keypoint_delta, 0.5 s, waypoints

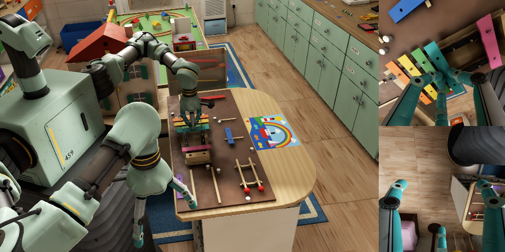R -116 565 465, 0 100 0, 35 0 93, 142, tips 0 -82 147, 71 41 147, -71 41 147. L -46 786 1085, 0 100 0, 10 0 -100, 7, tips 0 22 146, 5 -4 146, -5 -4 146. Base. Camera 863, -4 59 81, 100 7 0

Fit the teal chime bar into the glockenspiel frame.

R500500500500500500500500500 L500513499502500495501500509t500479489i476515480m525515479 B500500500
